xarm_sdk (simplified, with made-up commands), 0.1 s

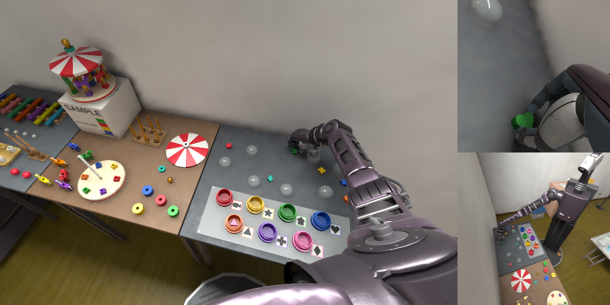R 492 -428 15, 0 0 -100, 95 32 0, 9, tips 13 23 104, 14 53 105, 5 37 59, -8 34 53, -18 33 48. Base. Head -20 54. Camera 119 -28 678, 55 -20 -81, -34 -94 0
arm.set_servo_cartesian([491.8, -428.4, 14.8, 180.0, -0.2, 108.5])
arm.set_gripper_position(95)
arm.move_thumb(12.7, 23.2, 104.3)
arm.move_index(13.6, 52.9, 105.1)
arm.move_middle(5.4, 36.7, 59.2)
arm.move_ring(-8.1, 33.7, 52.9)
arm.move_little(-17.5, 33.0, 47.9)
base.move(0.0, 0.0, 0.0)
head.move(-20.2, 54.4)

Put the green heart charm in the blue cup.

arm.set_servo_cartesian([491.9, -428.5, 14.8, 180.0, -0.2, 108.5])
arm.set_gripper_position(0)
arm.move_thumb(13.5, 32.6, 102.4)
arm.move_index(14.8, 45.2, 102.9)
arm.move_middle(5.4, 36.7, 56.9)
arm.move_ring(-8.1, 33.8, 51.3)
arm.move_little(-17.0, 34.0, 46.4)
base.move(-0.1, 0.0, 0.0)
head.move(-20.0, 54.3)
